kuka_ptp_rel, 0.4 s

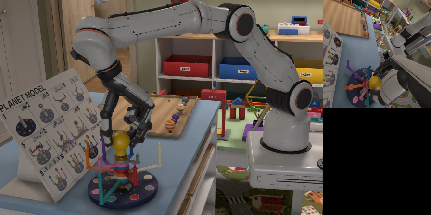R joints -40 38 57 -55 137 122, 541 359 157, 17 17 -97, -68 -69 -24, 45, tips 22 33 177, 33 100 178, 8 99 178, -15 61 79, -31 60 72. Torso joints 358. Base. Camera 268 1311 590, 16 -93 -33, -99 -16 -2

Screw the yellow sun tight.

PTP_REL {A1 3.66, A2 1.07, A3 -1.65, A4 15.79, A5 -4.10, A6 37.45}
GRIP(29.9)
